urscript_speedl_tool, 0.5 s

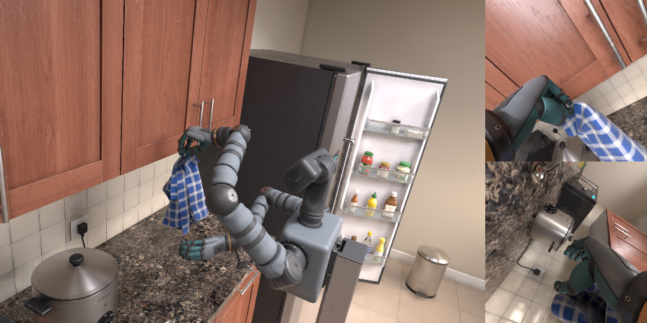R -91 776 1112, -89 19 41, -41 0 -91, 63, tips 15 8 124, 21 86 125, 4 86 126, -12 86 122, -27 88 109. L -130 413 1135, -48 85 23, 76 53 -37, 0, tips 16 -34 124, 21 -50 125, 3 -49 126, -13 -48 122, -28 -49 109. Camera 1886, 5 35 94, 99 -14 0

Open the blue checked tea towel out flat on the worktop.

speedl(in_tool([-0.002, 0.018, 0.001, -0.01, -0.02, -0.02]), a=5) # right
rq_move(89) # right
set_thumb([0.000, 0.000, 0.000]) # right
set_index([0.000, 0.000, 0.000]) # right
set_middle([0.000, 0.000, 0.000]) # right
set_ring([0.000, 0.000, 0.000]) # right
set_little([0.000, 0.000, 0.000]) # right
speedl(in_tool([0.000, 0.000, 0.000, 0.00, 0.00, 0.00]), a=5) # left
rq_move(255) # left
set_thumb([0.000, 0.000, 0.000]) # left
set_index([0.000, 0.000, 0.000]) # left
set_middle([0.000, 0.000, 0.000]) # left
set_ring([0.000, 0.000, 0.000]) # left
set_little([0.000, 0.000, 0.000]) # left
